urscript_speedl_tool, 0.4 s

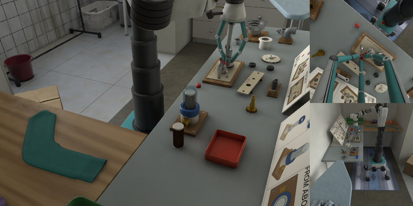R 242 465 950, -1 100 0, 36 0 93, 10, tips 0 -12 199, 10 6 199, -10 5 199. Base. Camera 1377, -3 56 83, 100 5 0

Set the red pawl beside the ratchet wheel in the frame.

speedl(in_tool([-0.002, -0.001, 0.016, 0.00, 0.00, 0.00]), a=5)
rq_move(255)
set_thumb([0.000, 0.000, 0.000])
set_index([0.000, 0.000, 0.000])
set_middle([0.000, 0.000, 0.000])
set_base([0.000, 0.000, 0.000])
